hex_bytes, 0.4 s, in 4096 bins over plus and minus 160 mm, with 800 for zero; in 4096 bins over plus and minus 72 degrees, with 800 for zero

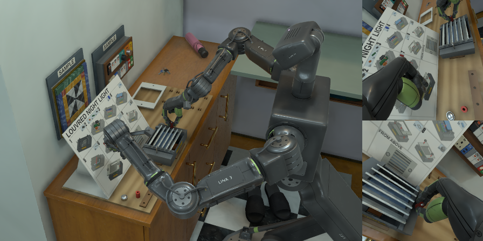R -22 1101 1431, -4 100 1, -94 -4 34, 6, tips 15 35 124, 23 54 125, 6 56 126, -11 43 56, -22 42 51. L -186 1038 1153, 0 100 0, 18 0 -98, 0, tips 21 -44 80, 18 -46 124, 6 -44 74, -10 -40 66, -23 -39 60. Base. Camera 1181, 1 61 80, 100 -2 0

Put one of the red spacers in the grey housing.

8017F8855800800800FFF8088147FE8008008008017EE7FB800800800800800800800800800800800800FFF800800800800800800800800800800800800800800800800800800
